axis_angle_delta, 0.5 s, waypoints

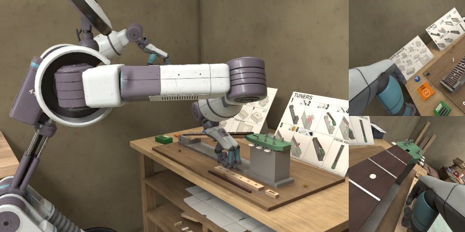R 623 -96 37, -1 -1 -100, 23 -97 1, 0, tips 24 43 133, 27 72 135, 9 55 84. L 561 516 353, 0 0 -100, -100 0 0, 42, tips 21 -16 153, 21 -101 155, 9 -55 92. Base. Camera -19 -1274 566, 33 92 -23, 94 -35 -4

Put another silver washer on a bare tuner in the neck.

right position: 0.1 -0.1 6.7; gripper: 0.1; thumb: 0.0 0.2 -0.1; index: 0.0 -0.2 -0.1; middle: 0.0 0.0 0.0
left position: 0.0 0.0 0.0; gripper: 4.1; thumb: 0.0 0.0 0.0; index: 0.0 0.1 0.0; middle: 0.0 0.0 0.0
base: 0.0 0.0 0.0
